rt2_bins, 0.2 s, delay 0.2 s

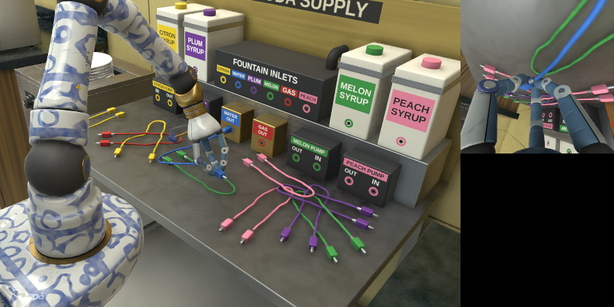R 475 -23 68, 5 -49 -87, 100 6 3, 9, tips 0 -27 146, 5 0 148, -5 0 148. Base. Camera -227 -667 648, 66 57 -49, 67 -74 4

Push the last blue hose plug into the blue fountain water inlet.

0 144 148 140 138 128 181 201 128 132 126 124 126 122 132 126 122 128 128 128
